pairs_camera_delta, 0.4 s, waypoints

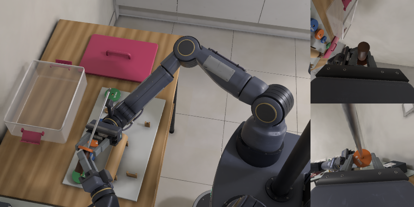R -209 140 1225, -43 47 -77, -90 -24 36, 54. L -217 162 1218, -47 -76 45, -34 -31 -89, 25. Base. Camera 1303, 0 -58 -81

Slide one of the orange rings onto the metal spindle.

R: position x=+0 y=-1 z=+0 grip=+21 | L: position x=+0 y=+0 z=+0 rotation rx=+0.1 ry=+0.0 rz=+0.1 grip=-25 | base forward=+0 left=+0 turn_left=+0.0
